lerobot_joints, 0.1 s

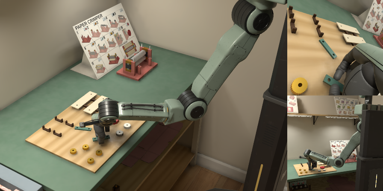R joints -57 25 80 -38 -104 85, 483 400 16, 0 0 -100, 80 -61 0, 2, tips 22 40 129, 25 70 130, 8 53 82, -13 49 73. Torso joints 637. Base. Camera -439 1326 1099, 50 -67 -55, -79 -61 3
{"j1.pos": -57.4, "j2.pos": 24.6, "j3.pos": 79.8, "j4.pos": -38.3, "j5.pos": -104.1, "j6.pos": 85.1, "grip.pos": 2, "thumb_x.pos": 22.1, "thumb_y.pos": 40.2, "thumb_z.pos": 128.7, "index_x.pos": 24.7, "index_y.pos": 70.1, "index_z.pos": 130.5, "middle_x.pos": 8.3, "middle_y.pos": 53.2, "middle_z.pos": 81.6, "ring_x.pos": -13.3, "ring_y.pos": 49.4, "ring_z.pos": 73.1, "t1.pos": 636.6, "forward.pos": 0.0, "left.pos": 0.0, "turn_left.pos": 0.0}

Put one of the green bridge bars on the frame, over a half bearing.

{"j1.pos": -56.7, "j2.pos": 24.6, "j3.pos": 82.5, "j4.pos": -38.7, "j5.pos": -106.2, "j6.pos": 83.4, "grip.pos": 0, "thumb_x.pos": 22.6, "thumb_y.pos": 44.8, "thumb_z.pos": 126.6, "index_x.pos": 25.2, "index_y.pos": 65.8, "index_z.pos": 128.5, "middle_x.pos": 8.3, "middle_y.pos": 53.2, "middle_z.pos": 81.5, "ring_x.pos": -13.3, "ring_y.pos": 50.4, "ring_z.pos": 71.1, "t1.pos": 636.6, "forward.pos": 0.0, "left.pos": 0.0, "turn_left.pos": 0.0}
